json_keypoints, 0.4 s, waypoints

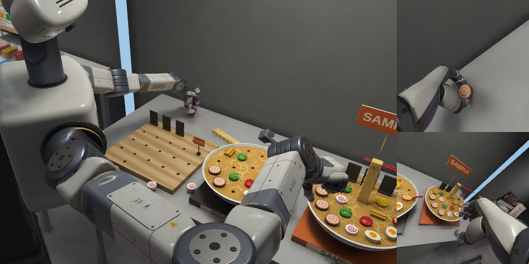R 580 -328 311, 21 2 -98, 97 9 21, 35, tips 15 22 125, 24 71 125, 7 71 125, -10 40 66, -22 39 60. L 660 595 6, 0 0 -100, -84 -55 0, 35, tips 16 -21 124, 23 -72 125, 5 -71 125, -9 -40 58, -21 -40 52. Base. Camera 44 -757 888, 36 74 -56, 91 -42 3
{"right": {"points": [554.9, -330.8, 428.2, 553.6, -330.9, 305.1, 606.9, -325.9, 316.8], "thumb": [15.1, 21.5, 124.5], "index": [24.3, 71.5, 125.3], "middle": [6.9, 71.0, 124.8], "ring": [-10.1, 40.3, 65.8], "little": [-21.5, 39.4, 59.6]}, "left": {"points": [660.1, 595.3, 125.9, 637.0, 580.2, 5.9, 683.0, 610.4, 5.9], "thumb": [15.5, -21.4, 124.2], "index": [23.3, -71.7, 125.2], "middle": [5.5, -71.2, 125.0], "ring": [-9.5, -40.0, 57.9], "little": [-21.2, -39.5, 52.5]}, "base": [0.0, 0.0, 0.000]}

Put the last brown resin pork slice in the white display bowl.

{"right": {"points": [554.8, -330.8, 428.2, 553.5, -331.0, 305.1, 606.9, -326.0, 316.8], "thumb": [15.1, 21.3, 124.6], "index": [24.3, 70.9, 125.3], "middle": [6.9, 70.6, 124.9], "ring": [-10.1, 40.2, 65.5], "little": [-21.1, 39.5, 59.1]}, "left": {"points": [654.3, 567.4, 172.5, 637.0, 556.3, 52.5, 671.5, 578.4, 52.5], "thumb": [17.4, -44.4, 118.2], "index": [22.0, -59.1, 122.4], "middle": [5.4, -59.9, 121.3], "ring": [-9.5, -40.6, 57.0], "little": [-20.9, -40.0, 51.6]}, "base": [0.0, 0.0, 0.001]}
